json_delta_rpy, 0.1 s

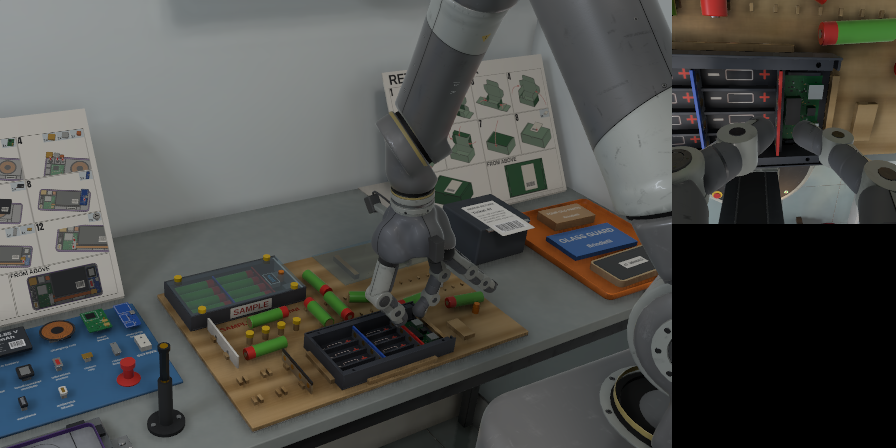R 510 -24 70, 0 -13 -99, 3 -99 13, 13, tips 0 -19 176, 30 122 159, 0 17 178, -30 123 158. Camera -261 594 720, 75 -47 -47, -49 -87 7

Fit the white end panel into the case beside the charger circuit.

{"arm": {"position": {"x": 2.5, "y": 7.4, "z": 4.2}, "grip": 0.09}}
